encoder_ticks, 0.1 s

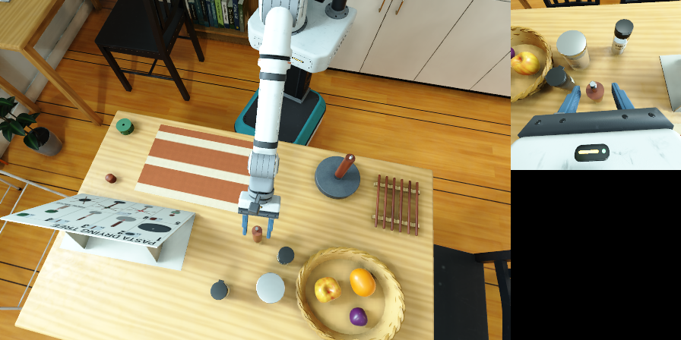R joints -22 57 74 0 9 0, 803 300 884, 59 24 -77, 37 -93 0, 58. Torso joints 518. Base. Camera 924 383 1719, -32 -20 -93, -50 87 -2
1798,2699,2893,2049,2151,2047,58,518,0,0,2048

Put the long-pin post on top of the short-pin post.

1798,2700,2892,2050,2151,2046,18,518,0,0,2048
